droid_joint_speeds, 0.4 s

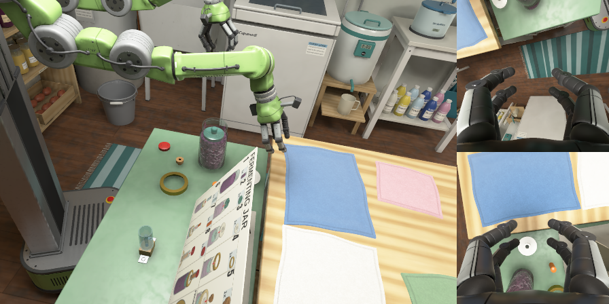R joints 12 27 45 26 146 87 -97, 719 -372 210, 37 -22 -90, -50 -86 0, 49, tips 18 -33 147, 18 33 147, -18 33 147, -18 -33 147. L joints -18 18 62 41 131 136 110, 618 8 329, 22 -12 -97, -76 60 -24, 60, tips 18 38 147, 18 -37 146, -18 -37 146, -18 37 146. Torso joints 813. Base. Camera 330 -1026 802, 25 70 -66, 96 -25 11

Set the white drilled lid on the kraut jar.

[-0.11, -0.23, -0.18, 0.11, 0.06, -0.30, 0.28, 0.60, 0.000, 0.000, 0.000, 0.000, 0.000, 0.000, 0.000, 0.000, 0.000, 0.000, 0.000, 0.000, 0.00, 0.00, 0.00, 0.00, 0.00, 0.00, 0.00, 0.52, 0.000, 0.000, 0.000, 0.000, 0.000, 0.000, 0.000, 0.000, 0.000, 0.000, 0.000, 0.000, 0.000, 0.000, 0.000, 0.000]
